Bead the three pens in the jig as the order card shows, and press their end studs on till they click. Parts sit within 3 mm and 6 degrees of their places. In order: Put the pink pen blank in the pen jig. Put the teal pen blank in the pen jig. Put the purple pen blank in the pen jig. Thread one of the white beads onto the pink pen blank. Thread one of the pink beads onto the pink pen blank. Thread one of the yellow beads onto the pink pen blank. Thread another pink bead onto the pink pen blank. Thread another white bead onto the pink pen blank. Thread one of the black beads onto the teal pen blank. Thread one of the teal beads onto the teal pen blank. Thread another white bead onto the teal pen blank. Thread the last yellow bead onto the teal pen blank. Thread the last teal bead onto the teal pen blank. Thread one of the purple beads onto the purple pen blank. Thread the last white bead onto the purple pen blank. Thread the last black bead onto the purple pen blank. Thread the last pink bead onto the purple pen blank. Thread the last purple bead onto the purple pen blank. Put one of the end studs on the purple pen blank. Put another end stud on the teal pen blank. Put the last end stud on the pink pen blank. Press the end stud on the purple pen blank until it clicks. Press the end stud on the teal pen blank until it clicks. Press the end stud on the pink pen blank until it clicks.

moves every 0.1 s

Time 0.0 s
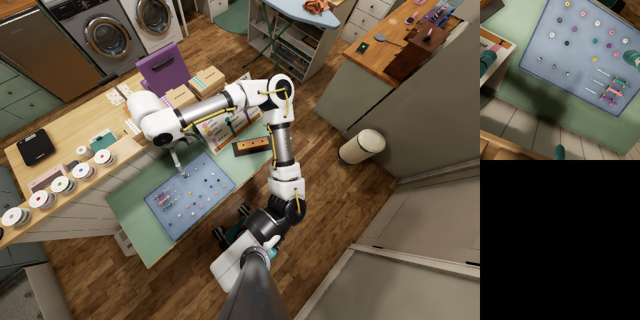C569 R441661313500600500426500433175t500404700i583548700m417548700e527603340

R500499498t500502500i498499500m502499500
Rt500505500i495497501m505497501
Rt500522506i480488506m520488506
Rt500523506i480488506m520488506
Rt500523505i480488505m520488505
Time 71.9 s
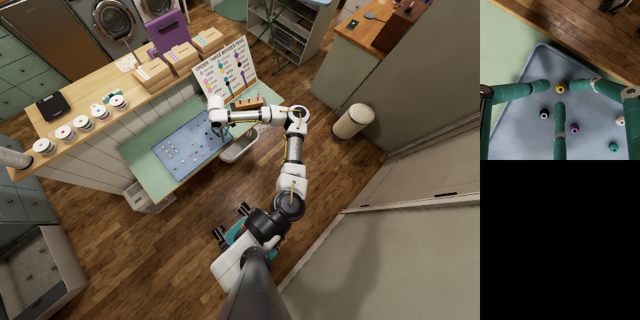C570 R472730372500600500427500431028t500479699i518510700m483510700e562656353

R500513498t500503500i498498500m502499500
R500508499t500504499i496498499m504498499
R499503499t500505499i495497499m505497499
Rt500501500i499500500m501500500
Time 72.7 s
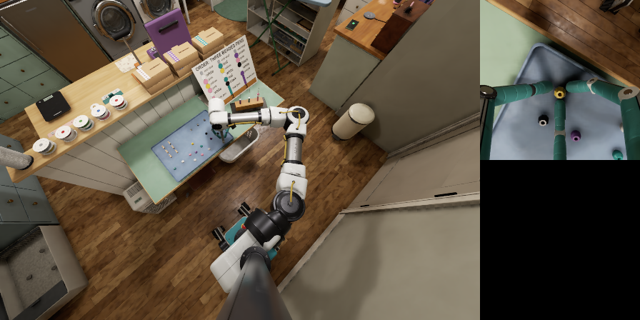C570 R472734372500600500427500431020t500483699i514508699m486508699e562657353

Rt500501501i499499501m501499501
Rt500504500i497498500m503498500
R500499498t500505500m504498500
Rt500506500i496498500m504498500
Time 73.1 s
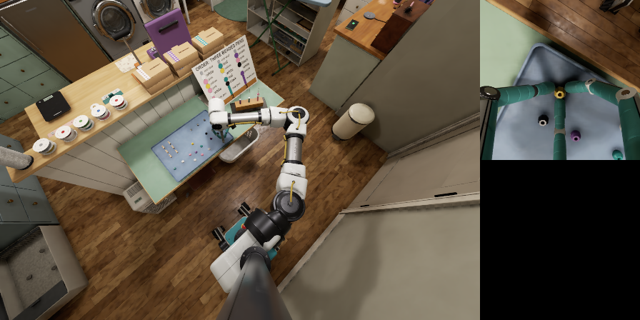C570 R472734372500600500427500431015t500486699i512507699m488507699e562657353

Rt500505500i496498500m504498500
Rt500505500m504498500
Rt500503499i497498499m503498499
Rt500506497i493496497m507496497
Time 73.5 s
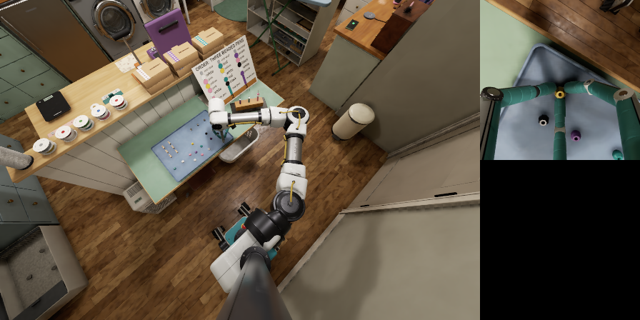C570 R472734372500600500427500431012t500488700i511506700m489506700e562657353

hold
hold
hold
R500498499
R500495499
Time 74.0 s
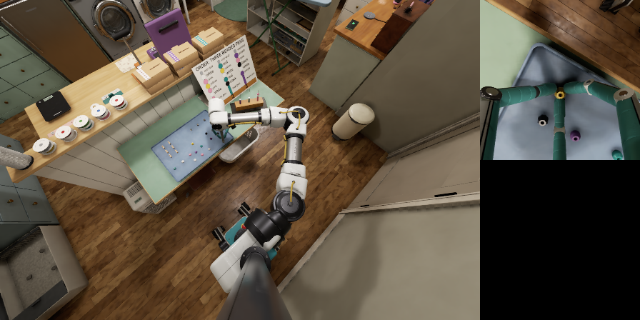C570 R472734372500600500427500431011t500488699i510506699m489506699e562657353

R501487500
R502478502
R508469509e505487499
R516464518
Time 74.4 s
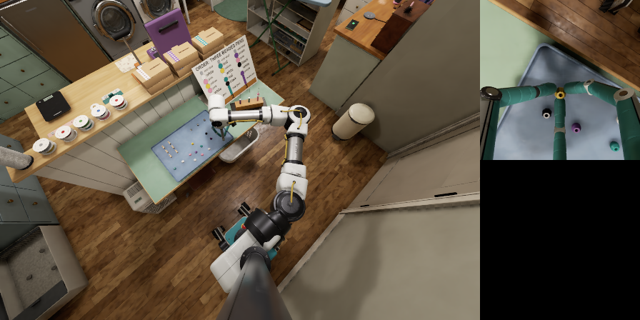C570 R472729373500600500427500431011t500488699i510506699m489506699e563655353

R523461528
R529461533t500504499m508497497
R531461537
R531461537
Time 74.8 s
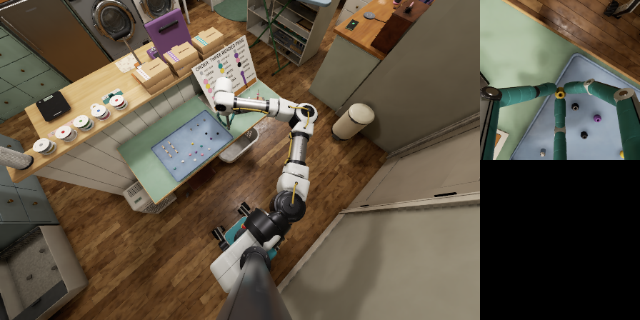C570 R482714385500600500427500431011t500488699i511506699m490506699e568650351

R531460537
R531460537e504488498
R531461537e500485499
R532462538
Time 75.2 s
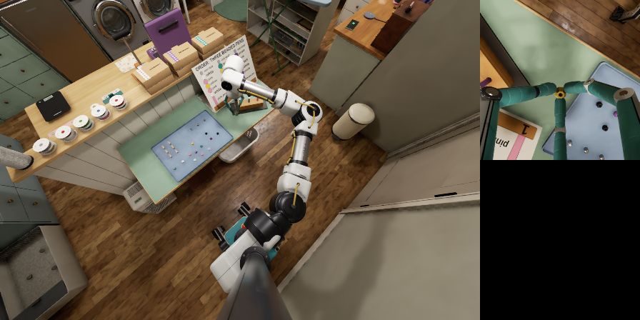C570 R493700400500600500427499431011t500488699i511506699m490506699e570646351

R533464539
R534469540
R534478541
R535487541i492497497m506496498
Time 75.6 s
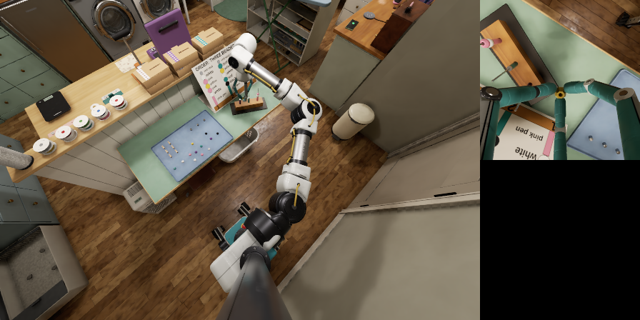C570 R505689416499600499427499431011t500488699i511506699m490506699e567642351

R535494542
R535498542
R534501541e471494505
R532501538m508497497e463492505
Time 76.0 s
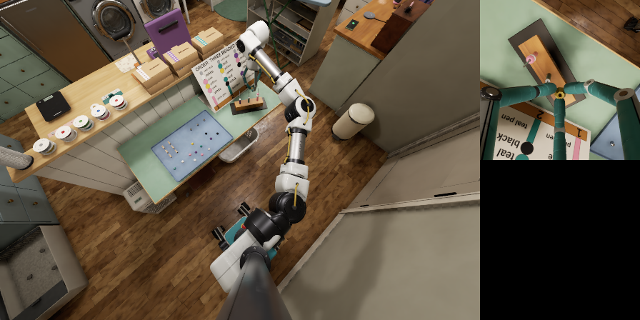C570 R518689432499600499427499431011t500488699i510506699m489506699e559640352

R526500531e459490504
R519499521e460492503
R510499510
R504498502
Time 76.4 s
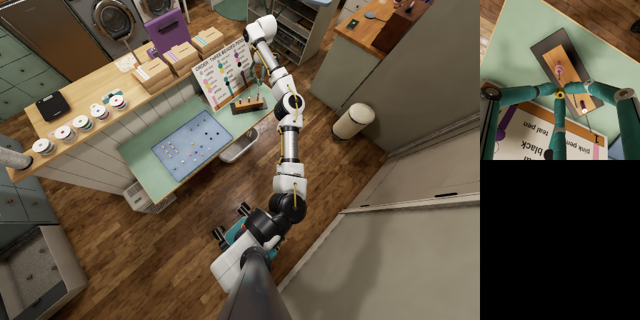C570 R526689441499600499427499431011t500488699i510506699m489506699e548637353

hold
hold
hold
hold
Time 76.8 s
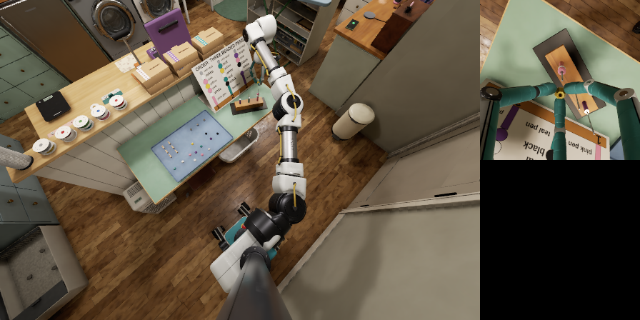C570 R526689442500600500427500431011t500488699i510506699m489506699e547637353

hold
R502506494
R503513493
R504517493
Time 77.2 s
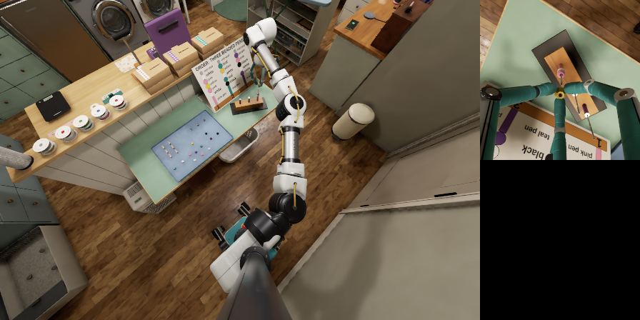C570 R527692441500600500427500431011t500488699i510506699m489506699e551639353

R503516494
R501514494
R501514495
R500518496
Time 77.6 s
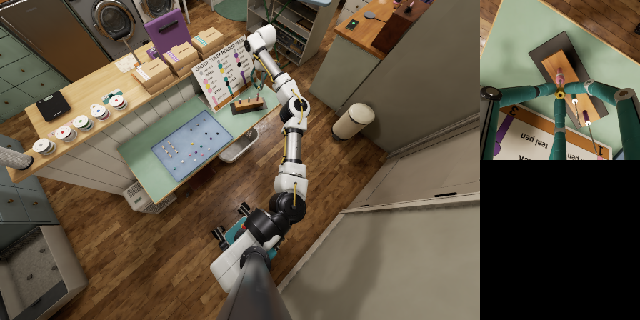C570 R527698441500600500427500431011t500488699i510506699m489506699e556642353

R500524497
R501524497
R500520497
R500511497
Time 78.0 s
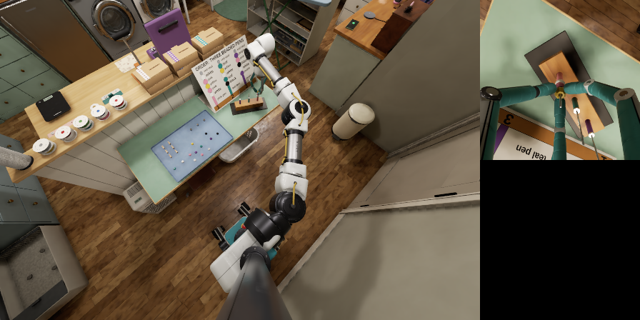C570 R527707440500600500427500431011t500488699i510506699m489506699e558646353

hold
hold
hold
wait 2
R500499496
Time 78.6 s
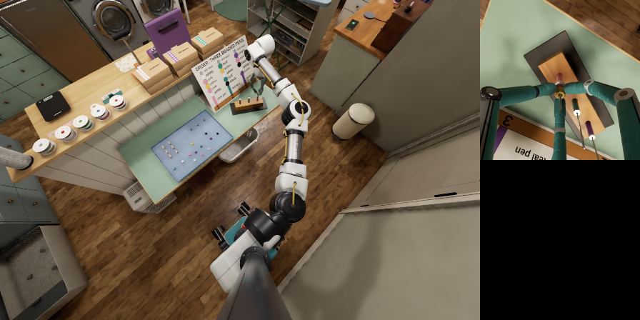C570 R527708440500600500427500431011t500488699i510506699m489506699e559647353

Ri493495497m508498497
hold
hold
hold
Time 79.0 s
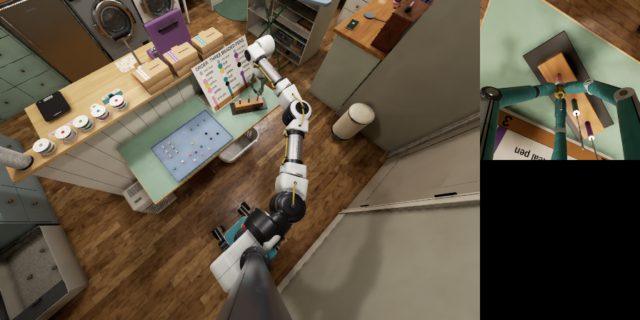C570 R527708440500600500427500431011t500488699i511505699m490507699e559647353

hold
R500498497t500502500i496499499m504498499
R500497498t500499500i500501500m500499500
Ri501501500m499500500
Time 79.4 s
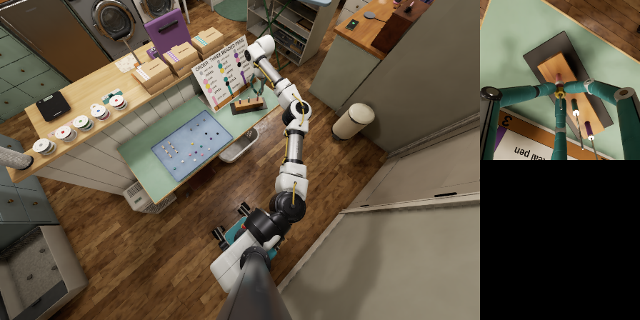C570 R527708440500600500427500431012t500488699i511506699m490507699e559647353

Rt500498500i501501500m498501500
R500498497t500498500i502501500
Rt500497500i502501500m498502500
Rt500492500i507504500m493504500
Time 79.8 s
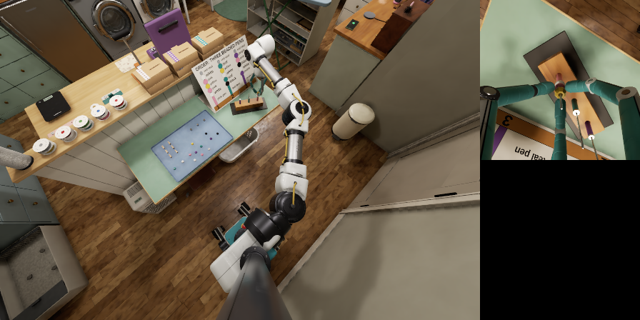C570 R527707440500600500427500431016t500485699i513507699m488508699e559647353

R500497497t500487500i511507500m488507500
R499490497t500488500i510507500m489506500
R499479497m493503500
R499463497
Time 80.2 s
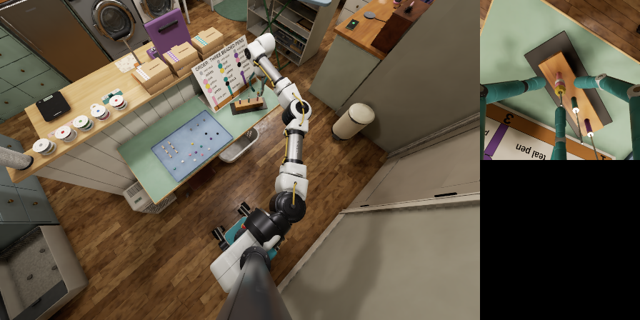C570 R527704440500600500427500431044t500471699i525514699m476515699e559646353

R498453495e480478501
R488454485e493480499
R476464473e507487497
R467480461
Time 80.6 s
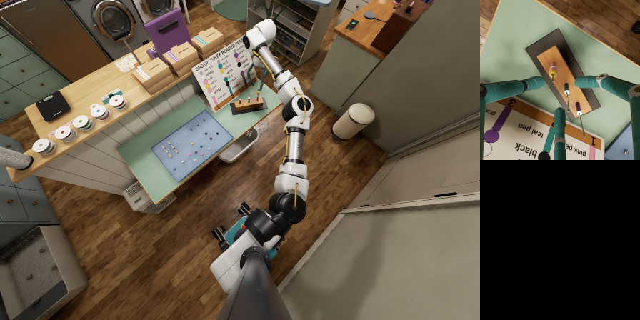C570 R524689436500600501427500431045t500471699i525515699m475514699e559639352

R461490455
R459497452
R458501451
R458506452
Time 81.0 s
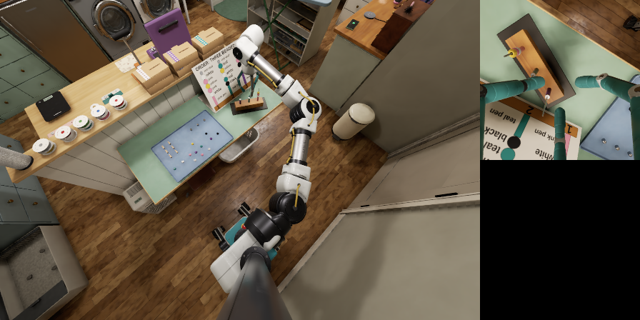C570 R511687422501600501427501431045t500471699i525515699m475514699e566641351

R458510453e502504500
R459514454
R460518455
R461522456
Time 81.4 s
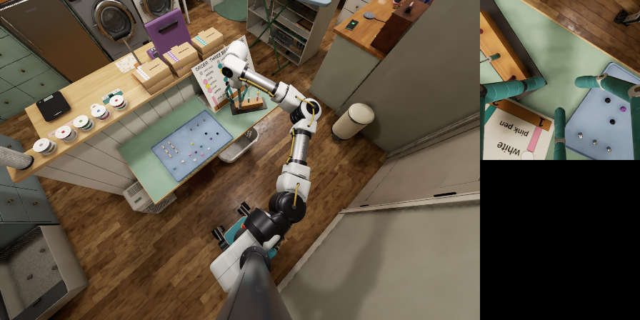C570 R494693404501600501427501431045t500471699i525515699m475514699e567643351

R461523456
R461523456
R462522456e490507503
R462522457e485504504
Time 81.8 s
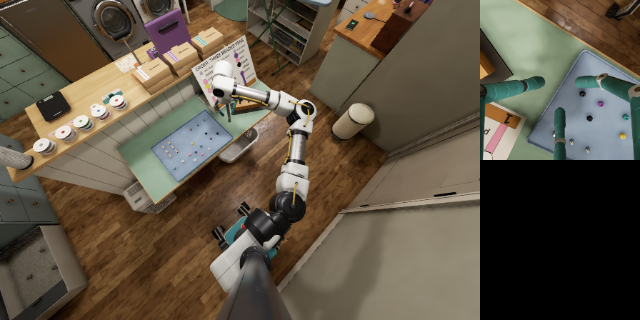C570 R482701390501600501427501431045t500471699i525515699m475514699e563647352

R462522457
R461522456
R462523456
R462523457
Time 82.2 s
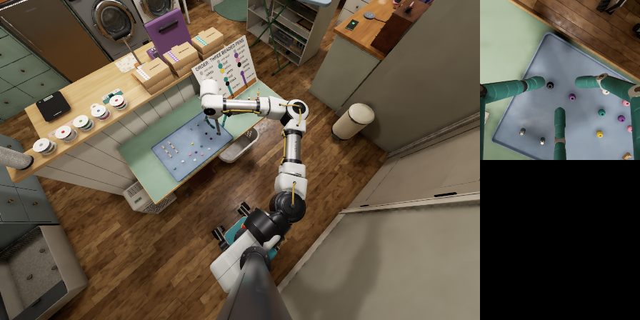C570 R466710372501600501427501431045t500471699i525515699m475514699e556648354

R462523457e471508504
R461523456e470507503
R462522457
R464521458
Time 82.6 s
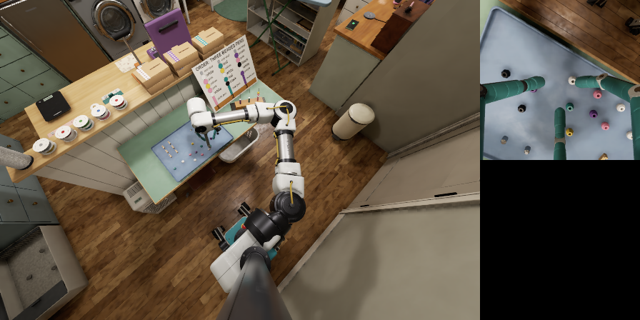C570 R454718358501600500427501431045t500471699i525515699m475514699e544651355

R466520461
R473515469
R481510478
R491504488
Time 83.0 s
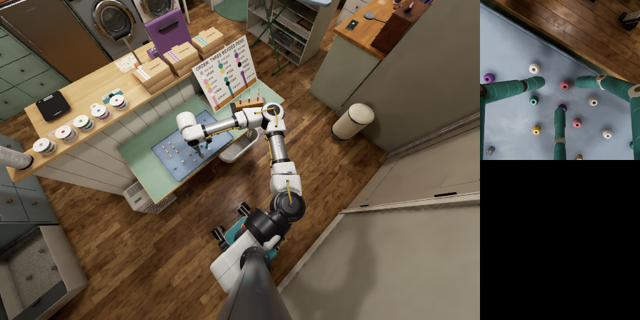C570 R443725345501600500427501431045t500471699i525515699m475514699e534654355

R497502495
hold
R500499499
hold
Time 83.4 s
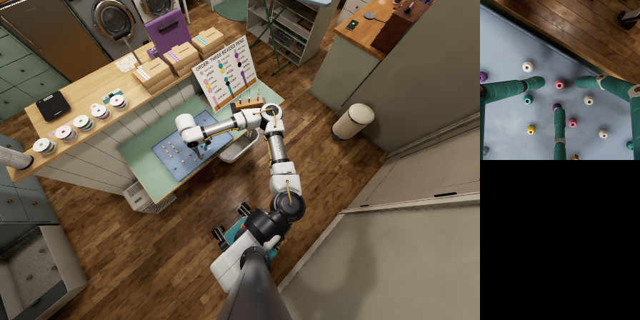C570 R442726344500600500427500431045t500471699i525515699m475514699e533655355

hold
hold
hold
R500499500
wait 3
R500505498t500503500i498498500m502499500
